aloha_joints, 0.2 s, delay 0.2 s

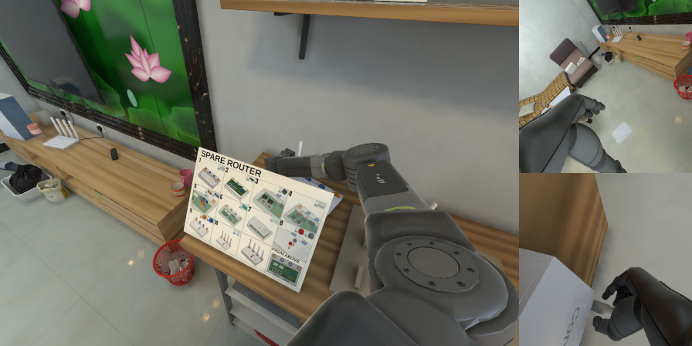R joints 66 56 -95 67 16 -67 44, 510 -627 62, -25 -79 -56, 95 -30 -1, 18, tips 15 23 125, 15 70 126, 7 43 74, -10 40 66, -21 39 60. L joints 55 111 -19 125 101 -81 36, 296 418 425, 0 0 -100, -98 -17 0, 96, tips 15 12 123, 21 -106 124, 4 -106 125, -13 -107 122, -28 -104 102. Torso joints 320. Base. Head -39 40. Camera 67 -54 639, 58 -48 -66, -63 -77 1
[0.961, 1.942, -0.329, 2.181, 1.766, -1.410, 0.622, 1.00, 0.015, 0.012, 0.123, 0.021, -0.106, 0.124, 0.004, -0.106, 0.125, -0.013, -0.107, 0.122, -0.028, -0.104, 0.102, 1.155, 0.981, -1.661, 1.162, 0.277, -1.165, 0.773, 0.19, 0.015, 0.023, 0.125, 0.015, 0.070, 0.126, 0.007, 0.043, 0.074, -0.010, 0.040, 0.066, -0.021, 0.039, 0.060, 0.320, 0.000, 0.000, 0.000, -0.686, 0.700]

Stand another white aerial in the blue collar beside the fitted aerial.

[0.962, 1.943, -0.329, 2.182, 1.766, -1.409, 0.623, 1.00, 0.015, 0.012, 0.123, 0.021, -0.106, 0.124, 0.004, -0.106, 0.125, -0.013, -0.107, 0.122, -0.028, -0.104, 0.102, 1.218, 1.031, -1.608, 1.337, 0.315, -1.327, 0.753, 0.10, 0.015, 0.031, 0.123, 0.015, 0.062, 0.124, 0.006, 0.043, 0.074, -0.010, 0.040, 0.066, -0.021, 0.040, 0.059, 0.320, 0.000, 0.000, 0.000, -0.686, 0.700]
